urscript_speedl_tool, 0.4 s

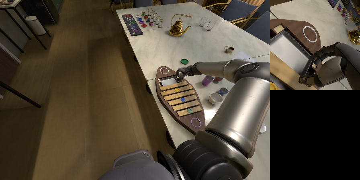R 315 576 509, 0 100 -2, -19 2 98, 40, tips 14 11 106, 18 65 106, 4 64 106, -8 34 55. Base. Head -15 55. Camera 675, 0 82 57, 100 0 0

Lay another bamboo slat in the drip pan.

speedl(in_tool([-0.001, 0.001, 0.000, -0.02, 0.00, 0.00]), a=5)
rq_move(125)
set_thumb([0.000, 0.000, 0.000])
set_index([0.000, 0.000, 0.000])
set_middle([0.000, 0.000, 0.000])
set_ring([0.000, 0.000, 0.000])
set_base([0.000, 0.000, 0.000])
set_head([0.00, 0.00])
